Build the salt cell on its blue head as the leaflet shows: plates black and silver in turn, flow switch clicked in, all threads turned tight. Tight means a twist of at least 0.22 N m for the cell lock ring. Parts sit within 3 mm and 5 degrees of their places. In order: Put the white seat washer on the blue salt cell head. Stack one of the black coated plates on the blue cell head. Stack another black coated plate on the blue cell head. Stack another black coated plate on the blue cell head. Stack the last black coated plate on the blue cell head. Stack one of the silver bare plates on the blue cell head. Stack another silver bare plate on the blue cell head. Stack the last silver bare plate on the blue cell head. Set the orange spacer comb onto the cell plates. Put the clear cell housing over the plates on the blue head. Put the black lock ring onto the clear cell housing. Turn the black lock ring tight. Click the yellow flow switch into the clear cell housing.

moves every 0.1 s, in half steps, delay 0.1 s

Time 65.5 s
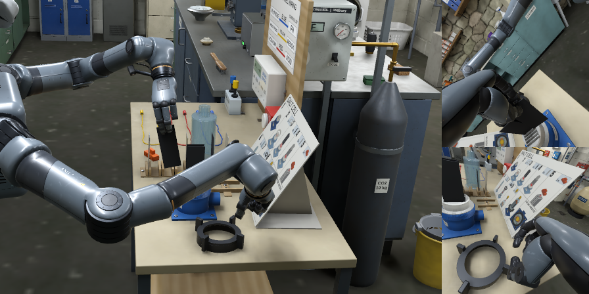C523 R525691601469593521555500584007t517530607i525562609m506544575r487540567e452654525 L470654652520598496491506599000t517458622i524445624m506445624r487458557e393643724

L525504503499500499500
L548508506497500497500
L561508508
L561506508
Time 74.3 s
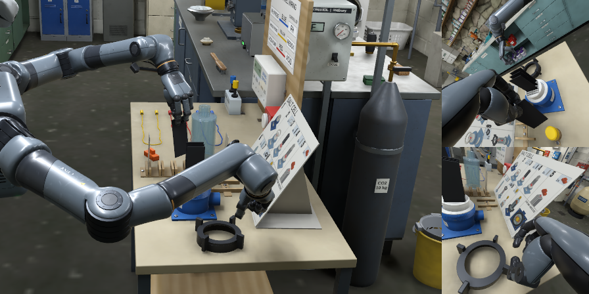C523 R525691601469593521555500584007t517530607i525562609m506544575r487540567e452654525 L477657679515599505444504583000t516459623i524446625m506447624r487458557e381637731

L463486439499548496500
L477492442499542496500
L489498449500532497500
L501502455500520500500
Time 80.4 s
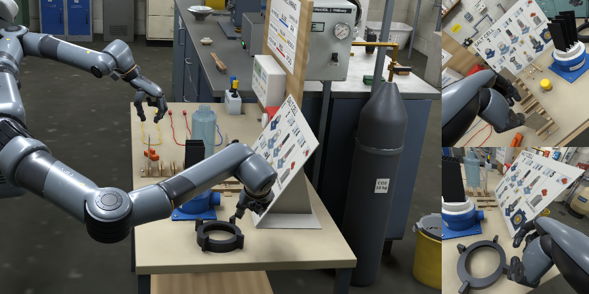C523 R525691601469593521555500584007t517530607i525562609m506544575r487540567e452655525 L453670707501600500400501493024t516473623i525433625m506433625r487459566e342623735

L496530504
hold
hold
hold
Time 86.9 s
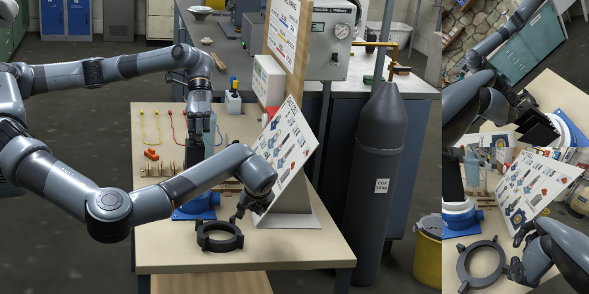C523 R525691601469593521555500584007t517530607i525562609m506544575r487540567e452654525 L491660649504599489493511599000t517462623i524449625m506450624r486457556e411636707

hold
hold
L499500501
Lt501486495i499508497m500506497
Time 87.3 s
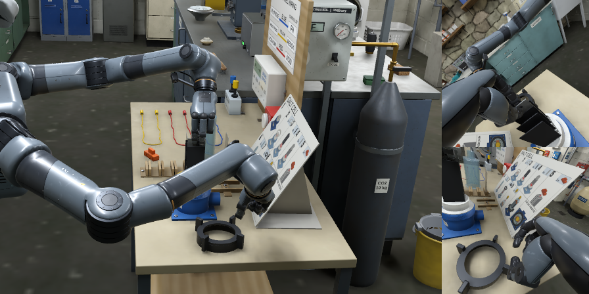C523 R525691601469593521555500584007t517530607i525562609m506544575r487540567e452654525 L493661649500599489492511599000t517462623i524449625m506450624r486457556e413635705

Lt500495499i500503499m500502499
L500498500t500501500i500499500m500499500
Lt500501500i500499500m500499500
Lt500501500i500498500m500498500
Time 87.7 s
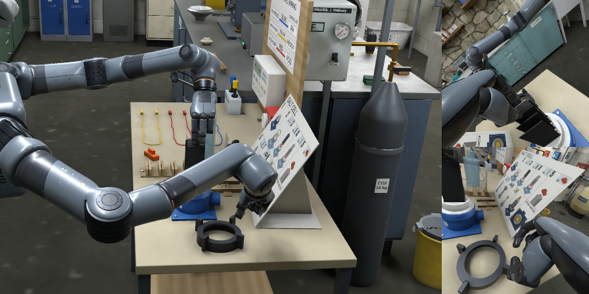C523 R525691601469593521555500584007t517530607i525562609m506544575r487540567e452654525 L493661649500599489492511599000t517463624i524447625m506448625r486458556e413636705

Lt500502500i500498500m500498500
Lt500505500i501493500m500493500r500501502
Lt500511500i501485501m500487500r500501505
L500496500i501488500m500488500r500500506
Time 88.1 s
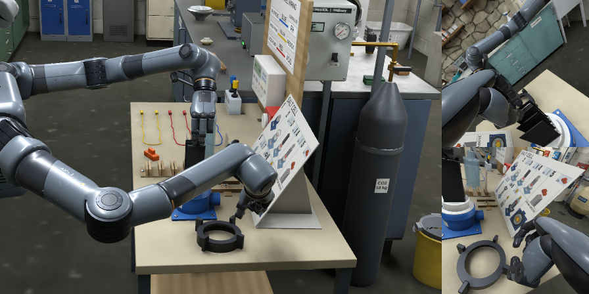C523 R525691601469593521555500584007t517530607i525562609m506544575r487540567e452654525 L493661649500599489492511599007t516467624i524443625m506443625r487458557e413635705

L499470501500496500500t500505500i501493499m500492500r500501506
L497444506500490500500r500501505
L494438525501474499500r500501504
L491452548503460500500e460476550
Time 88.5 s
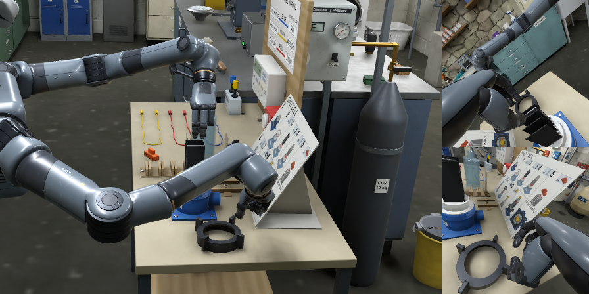C523 R525691601469593521555500584007t517530607i525562609m506544575r487540567e452654525 L492653650501599489487511599024t516474624i525433624m506433625r487459565e412633705

L488482568503450500500e445488564
L488510579503446500500e433498569
L486526583503446503500
L486526580503446503500
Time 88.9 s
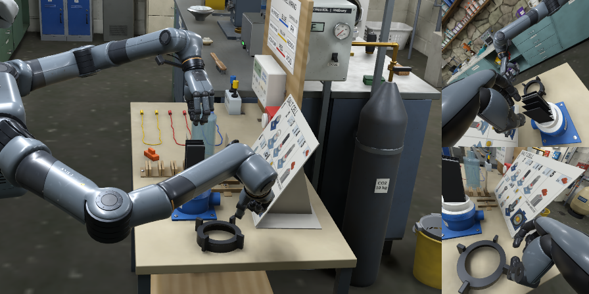C523 R525691601469593521555500584007t517530607i525562609m506544575r487540567e452655525 L490650665504600493451508587025t516474624i525433624m506433625r487459566e401630718

L488528579504446501500
L488526579504446501500
L488526579503446503500
L488528579503446503500
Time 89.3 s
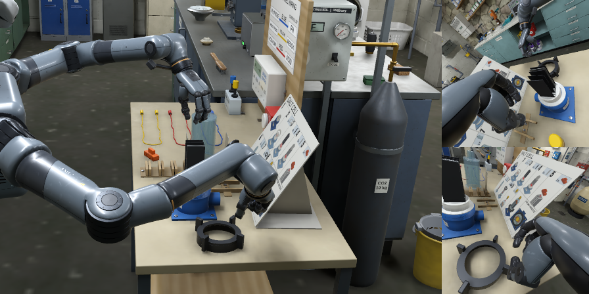C523 R525691601469593521555500584007t517530607i525562609m506544575r487540567e452654525 L487656682504600497421505561025t516474624i525433624m506433625r487459566e387630728

L486528580503446503500
L488528582503446503500e453490518
L488528579500446503500
L488534576500446503500
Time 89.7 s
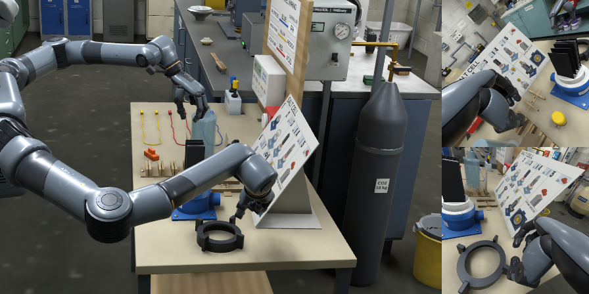C523 R525691601469593521555500584007t517530607i525562609m506544575r487540567e452654525 L485662700503600499403503525025t516474624i525433624m506433625r487459566e376629733

L489544564501450504500
L494550548503456503500
L497552528501470501500
L497546514501484501500
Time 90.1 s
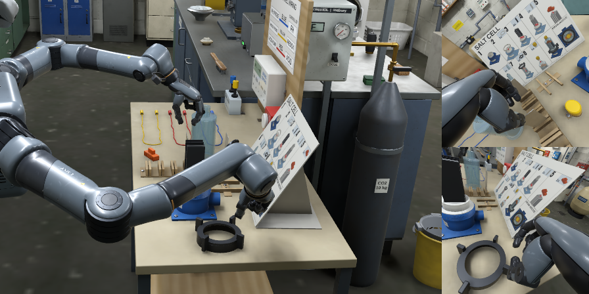C523 R525691601469593521555500584007t517530607i525562609m506544575r487540567e452654525 L483670711501600500400501493025t516474624i525433624m506433625r487459566e371631734

L497528506
hold
hold
L500500500
L500502500t500497500i500502500m500503500
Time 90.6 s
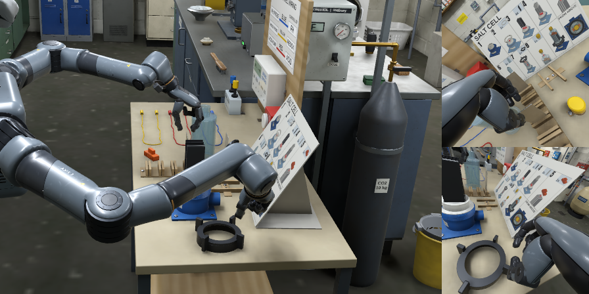C523 R525691601469593521555500584007t517530607i525562609m506544575r487540567e452654525 L482677713500600500401500486025t516474624i525433624m506433625r487459566e371633735

L500516500t500495500i500504500m500505500
L500530500t500495500i500504500m500505500
L500536500t500495500i500504500m500506500
L500534500t500496500i500504500m500506500
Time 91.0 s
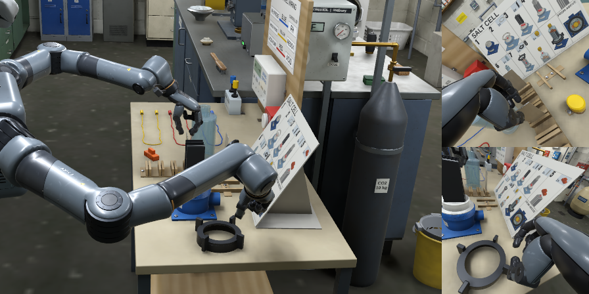C523 R525691601469593521555500584007t517530607i525562609m506544575r487540567e452654525 L483681713500600500401500486016t516469624i525437624m506438625r487459566e371634735

L499522499t500496500i500504500m500506500
L500506497499500499500t500496500i500505500m500506500
Lt500496500i500505500m500506500
Lt500495500i500505500
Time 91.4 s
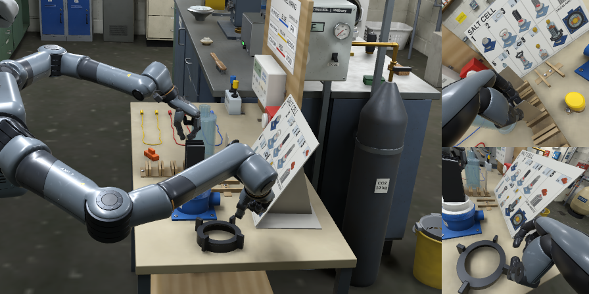C523 R525691601469593521555500584007t517530607i525562609m506544575r487540567e452654525 L483685713500600500401500486004t517464624i525442625m506445625r487459566e371636735

Lt500495500i500505500m500501499
L499500501t500495500i500505500
Lt501494498i500502499m500506497
Lt502487495i500506497m500510496r500500497
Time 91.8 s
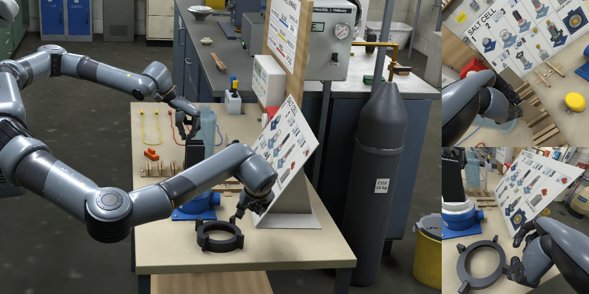C523 R525691601469593521555500584007t517530607i525562609m506544575r487540567e452654525 L483685713500600500401500486000t516461624i524446625m506446625r487459566e371636735

L500496500t503482491i499509495m500513494
Re499500499 L500474500t502482492r500500497e500482500
L500448497500502500500r500500497
L499434484503514500500t503481493m500511495
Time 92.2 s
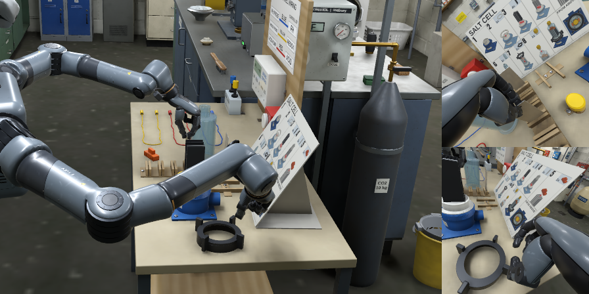C523 R525691602469593521555500584007t517530607i525562609m506544575r487540567e452654525 L483681713500600500401500486000t516460623i524447624m506448625r487459563e371635735

L498440469504528499500r500500497
L498446455504540499500
L494452445504548499500i499509497r500499497
L487460438506552497500
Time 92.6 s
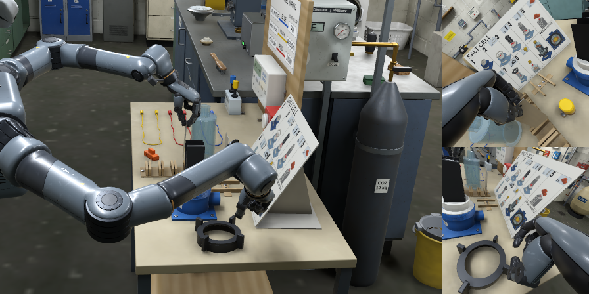C523 R525691601469593521555500584007t517530607i525562609m506544575r487540567e452654525 L482669706501600503400501509000t517460623i524446624m506449625r487459560e371631734

L480468433506552497500
L475474432506552497500t502482492r500499498
L475478429504554496500
L474480430503554494500
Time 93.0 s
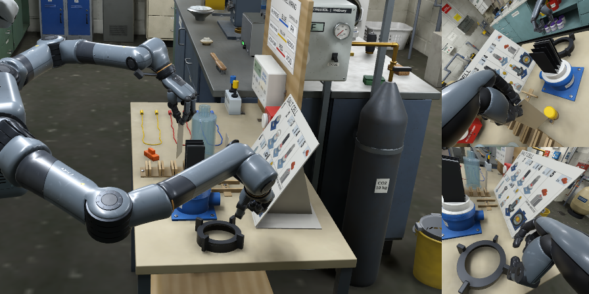C523 R525691601469593521555500584007t517530607i525562609m506544575r487540567e452654525 L478663692506600506411502546000t517460623i524446624m506449625r487458557e372629734

L474480430503554494500e509496497
L474480430501552496500e518492493
L475480429501552496500
L474480430501554496500
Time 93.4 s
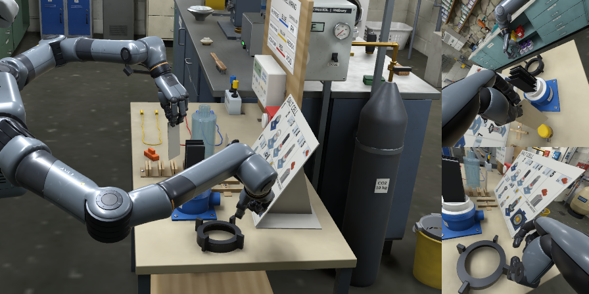C523 R525691601469593521555500584007t517530607i525562609m506544575r487540567e452654525 L473659676512599505436504577000t517460623i524446624m506449625r486458556e374628733

L475480432500554494500
L481484435500550494500
L488488436500546494500
L498494443499540496500
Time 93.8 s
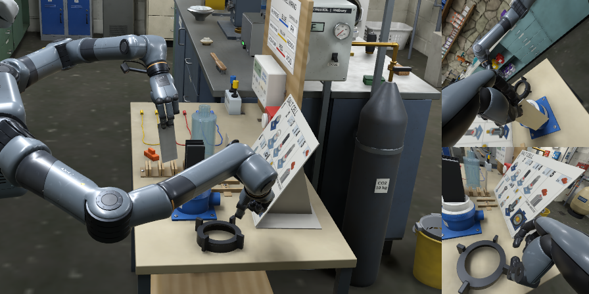C523 R525691601469593521555500584007t517530607i525562609m506544575r487540567e452654525 L469655664518598501466505594000t517460623i524446624m506449625r486458556e381629731

L503500452499532496500
L508502459500520497500
L509502466
L506500480500502500500
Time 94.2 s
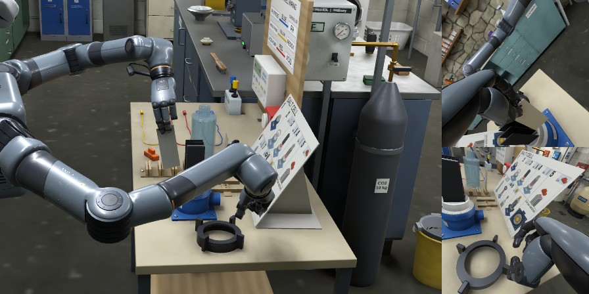C523 R525691601469593521555500584007t517530607i525562609m506544575r487540567e452654525 L470655651521598496490506599000t517460623i524446624m506449625r486458556e390632726

L501500493
L500500500
hold
L501500501500502500500
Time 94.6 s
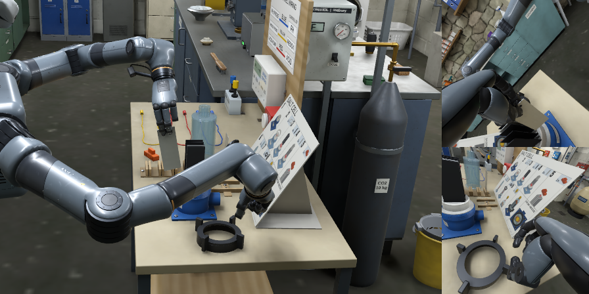C523 R525691601469593521555500584007t517530607i525562609m506544575r487540567e452654525 L470655650520598496491506599000t517460623i524446624m506449625r486458556e392632725

L507502501499510499500
L516504502499518496500
L531504503499516496500e523502483
L544502505500510497500
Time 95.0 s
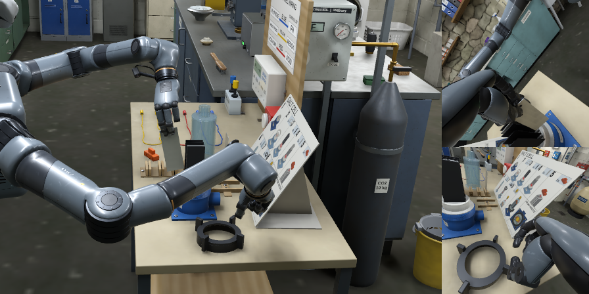C523 R525691601469593521555500584007t517530607i525562609m506544575r487540567e452654525 L473655650522597494500507600000t517460623i524446624m506449625r486458556e393633724

L552502508
L552502508500502500500
L540506506
L523510503
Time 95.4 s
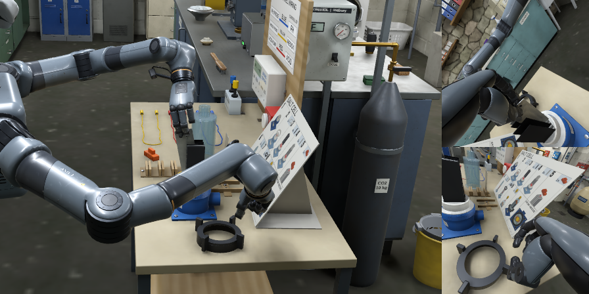C523 R525691601469593521555500584007t517530607i525562609m506544575r487540567e452654525 L482656651522597493503507600000t517460623i524446624m506449625r486458556e400633718

L508510503
L501510501
L499510499t501481493i499510496m500509496
L499508499
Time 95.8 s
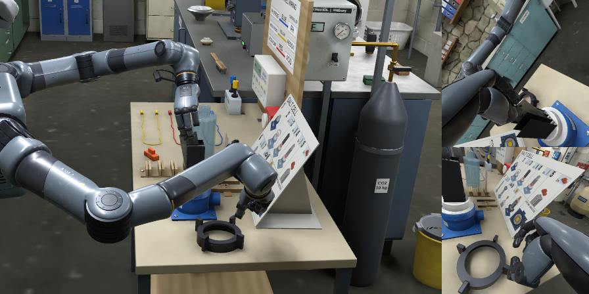C523 R525691601469593521555500584007t517530607i525562609m506544575r487540567e452654525 L485658652522597493503507600000t517460623i524446624m506449625r486458556e402634717

L494506500
L492502500
L492500500
L497500500500500503500
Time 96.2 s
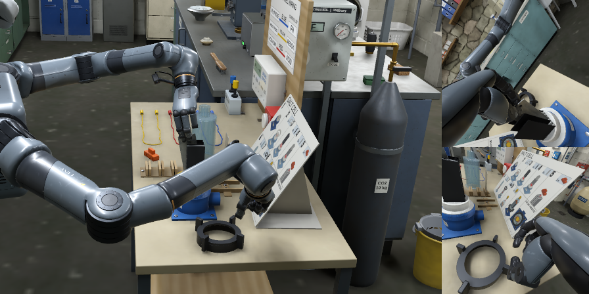C523 R525691601469593521555500584007t517530607i525562609m506544575r487540567e452654525 L485660652522597493503507600000t516460623i524446624m506449625r486458556e402635718

L508502500498500510500
L521504502498500518500
L527504505498500521500
L527502505498500518500
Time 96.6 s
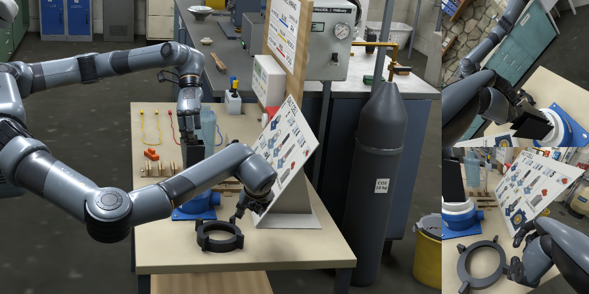C523 R525691601469593521555500584007t517530607i525562609m506544575r487540567e452654525 L487660652513599492502508600000t516460623i524446624m506449625r486458556e404635715

L524502505498500516500
L518500502498500513500
L511500500499500507500
L504500501500500503500
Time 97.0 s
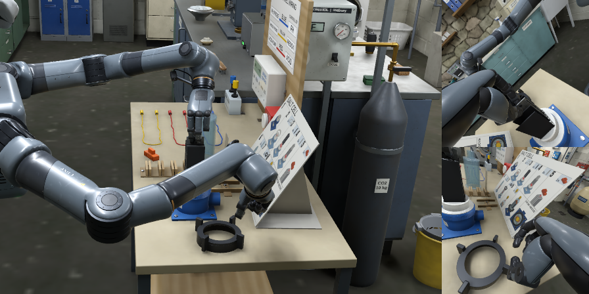C523 R525691601469593521555500584007t517530607i525562609m506544575r487540567e452654525 L491661653502599490501510599000t516460623i524446624m506449625r486458556e411634707

hold
hold
L499498499t501486494i499507497m500507496
Lt500495498i500503499m500502499
Lt500501500i500499500m500499500
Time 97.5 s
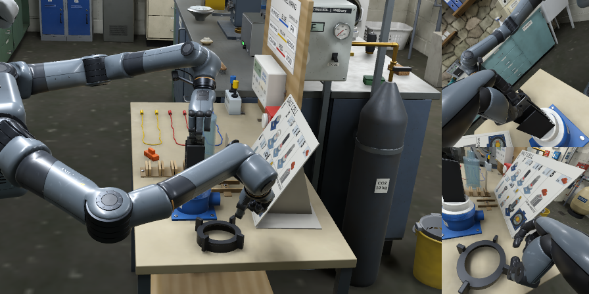C523 R525691601469593521555500584007t517530607i525562609m506544575r487540567e452654525 L491661653502600490501510600000t516460623i524446624m506449625r486458556e412633706

L500500500t500501500
Lt500501500i500498500m500498500
L500498500t500502500i500498500m500498500
Lt500505500i501494500m500493500r500501502
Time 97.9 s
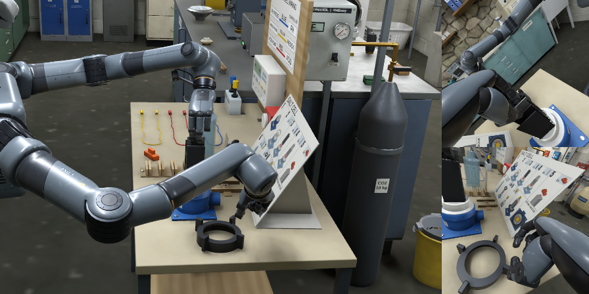C523 R525691601469593521555500584007t517530607i525562609m506544575r487540567e452654525 L491661653502600490501510600000t516463624i524445625m506447626r486458556e412633706

L500496500t500511500i501489500m500487499r500501505
L499474501500498500500m500488499r500501505e499478501
L500448506500492500500t500506500r500501506
L507438521501476499500r500501505
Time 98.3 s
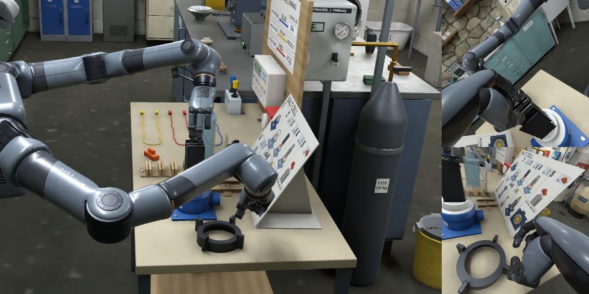C523 R525691601469593521555500584007t517530607i525562609m506544575r487540567e452654525 L491657653502600490500510600022t516473624i525434625m506435625r487459561e412632706

L514450540503462500500r500501504
L521478558501454501500
L523504570501450501500r500500501
L525520574503448503500
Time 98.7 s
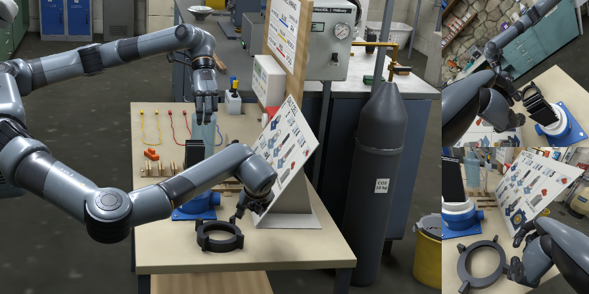C523 R525691601469593521555500584007t517530607i525562609m506544575r487540567e452654525 L494649660504600492477509597024t516474624i525433625m506433625r487460566e408627710

L526524572504448501500r500500501
L526524572503448500500e469498531
L525524571503450500500e474496525
R500500500 L526524572501450501500e477496520
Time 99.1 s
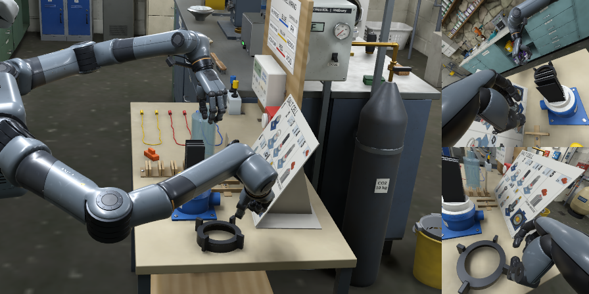C523 R525691601469593521555500584007t517530607i525562609m506544575r487540567e452654525 L500653676504600496441506581024t516474624i525433625m506433625r487460567e401627717

L526526572501448501500
L526524572501448501500
L525524571503448503500
L526524572503448503500
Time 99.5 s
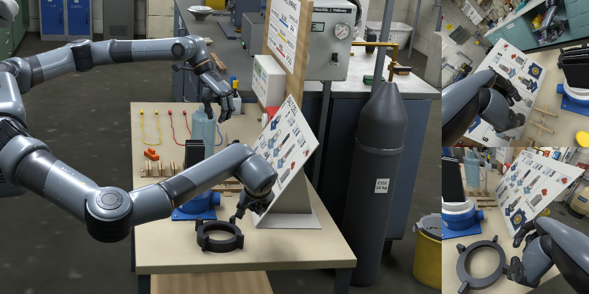C523 R525691601469593521555500584007t517530607i525562609m506544575r487540567e452654525 L506659694503600498413504549024t516474624i525433625m506433625r487460567e397627721

L527526571501450501500
L526530570501450501500
L525534565501450501500
L519542554503452503500
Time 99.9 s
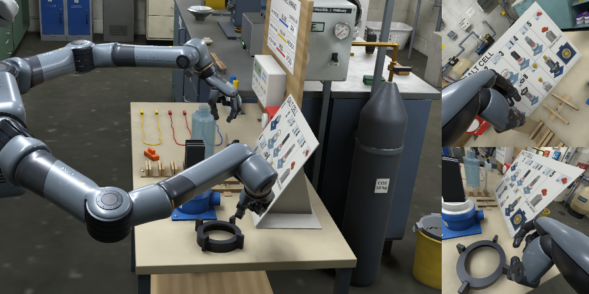C523 R525691601469593521555500584007t517530607i525562609m506544575r487540567e452654525 L511665710501600499401501513024t516474624i525433625m506433625r487460567e398628721

L514548540501460501500e509510494
L510548524501474501500e506508494
L504544513501486501500
L501528504
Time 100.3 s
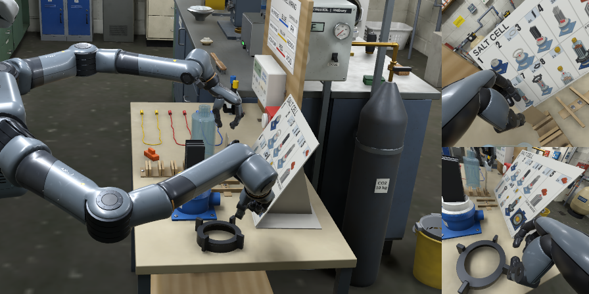C523 R525691601469593521555500584007t517530607i525562609m506544575r487540567e452654525 L514675717500600500401500488024t516474624i525433625m506433625r487460567e400630719

hold
hold
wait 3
L501498499
hold
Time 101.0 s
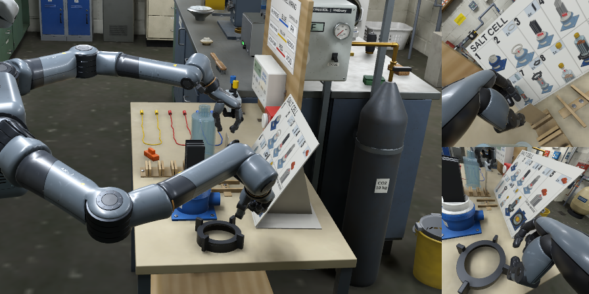C523 R525691601469593521555500584007t517530607i525562609m506544575r487540567e452654525 L514677718500600500401500487024t516474624i525433625m506433625r487460567e400631719

hold
hold
L500516503t500495500i500505500m500505500
L500530506500498500500
L500536506t500495500i500505500m500505500
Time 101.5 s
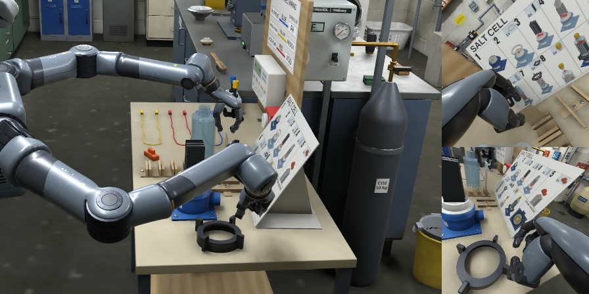C523 R525691601469593521555500584007t517530607i525562609m506544575r487540567e452654525 L514677718500600500401500487024t516474624i525433625m506433625r487460567e400631719

L500532503t500495500i500505500m500505500
L499520499t500495500i500505500m500505500
Lt500495500i499505500m500505500
Lt500495500i499506500m500505500
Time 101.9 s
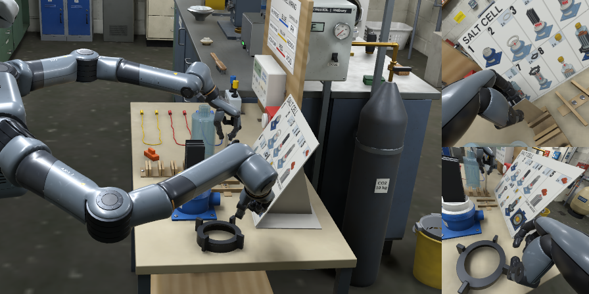C523 R525691601469593521555500584007t517530607i525562609m506544575r487540567e452654525 L514684719499600500401499486010t516467624i525440625m506440625r487460567e400634719

Lt500495500i499506500m500505500
Lt500495500i500505500m500505500
Lt501497499i500502499m500502499
Lt502489496i500505497m500504497r500500498
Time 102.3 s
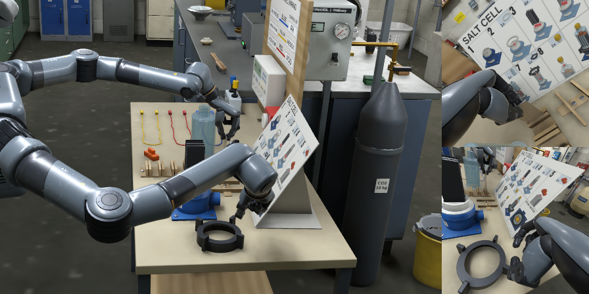C523 R525691601469593521555500584007t517530607i525562609m506544575r487540567e452654525 L514684718500600500401500486000t516462624i524446625m506446625r487460567e400634719

Lt502482492i499508496m500507495r500500497
L500496500t502481492i499510496m500508495r500500497
L500472500m500509496r500500497
L500448497501502499500r500500497
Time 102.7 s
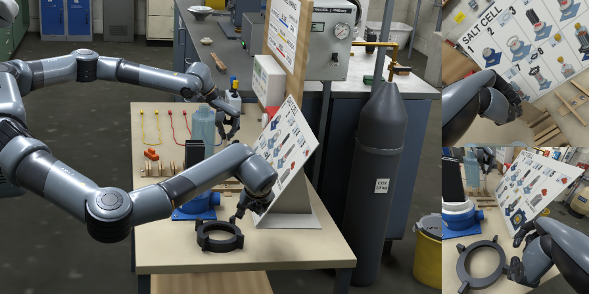C523 R525691601469593521555500584007t517530607i525562609m506544575r487540567e452654525 L514684718500600500401499486000t516459623i524446624m506447624r487460564e400634719

L496434482501514499500r500500497
L492436463503526500500r500500497
L478440446504540499500
L464450437506550497500r500499497e474478519
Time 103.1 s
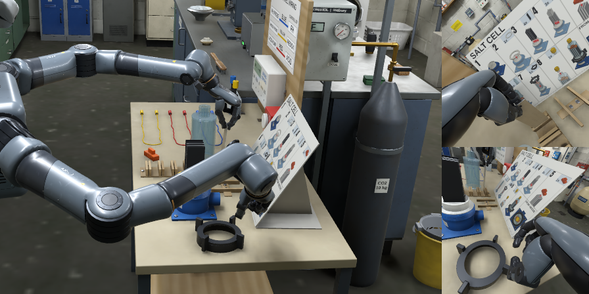C523 R525691601469593521555500584007t517530607i525562609m506544575r487540567e452654525 L514672715500600501400500496000t516459623i524447625m506447624r487460561e399630719

L447464434506552497500e462480526
L439474434504554499500
L434480433504554499500i499511496r500499499
L433482434503554497500
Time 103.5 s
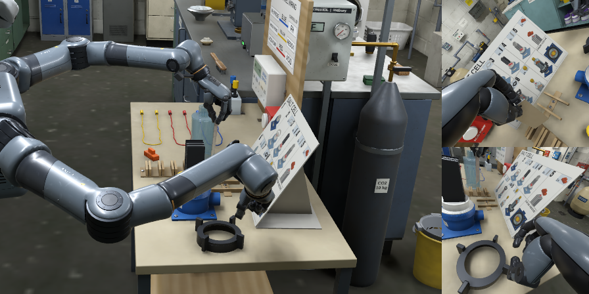C523 R525691601469593521555500584007t517530607i525562609m506544575r487540567e452654525 L504664701504600505406502533000t516459623i524447625m506447624r487459558e392626724

L433484434503554497500
L433482434503554494500
L433482434501554496500e473494512
L431482436501554496500
